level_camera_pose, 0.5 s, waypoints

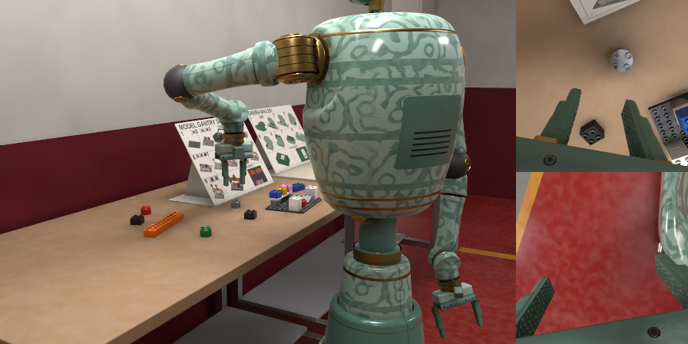R 601 763 1484, 25 96 -16, -96 21 -19, 110. L -77 346 1644, 0 100 0, 90 0 45, 46. Base. Camera 1301, 0 19 98, 100 1 0
R650691621525596484404521481110 L481587661500600500590500545046 B500500500

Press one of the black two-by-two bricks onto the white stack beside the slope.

L436587638500600499549501587045
